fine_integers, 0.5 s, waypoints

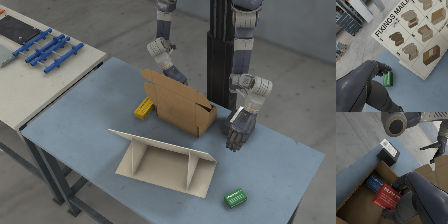R 356 30 1008, 12 0 -99, -5 100 -1, 39, tips 15 18 124, 21 72 126, 4 72 125, -12 72 122, -27 68 109. L 475 415 1045, 0 0 -100, -100 7 0, 96, tips 15 12 123, 21 -106 124, 4 -106 125, -13 -107 122, -28 -104 102. Base. Camera 1376 838 2284, -51 -44 -74, -60 80 -7
35601,2997,100753,-780,30206,-63,3900,1540,1808,12432,2134,7206,12566,407,7209,12514,-1250,7161,12170,-2718,6799,10936,47515,41499,104531,21439,-22963,37,9600,1506,1199,12309,2110,-10567,12423,401,-10620,12530,-1253,-10691,12154,-2813,-10437,10222,0,0,0

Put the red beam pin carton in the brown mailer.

34802,11708,95069,-810,31033,4,2529,1599,5118,11432,2066,5292,12060,468,6239,12231,-1277,6691,12088,-2720,6783,10935,47503,41558,104510,21437,-22963,44,9600,1501,1198,12309,2112,-10566,12424,401,-10620,12530,-1257,-10690,12154,-2817,-10436,10223,-2,-1,-1
